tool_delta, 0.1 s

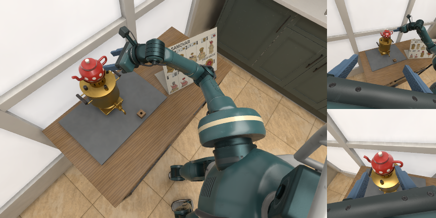R -163 525 432, -81 54 23, 27 0 96, 64. L -74 326 -139, -35 48 80, 93 12 34, 110. Base. Camera 971, 7 91 41, 100 -8 0

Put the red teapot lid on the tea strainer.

R496500494500500500536 L500500500 B500500500
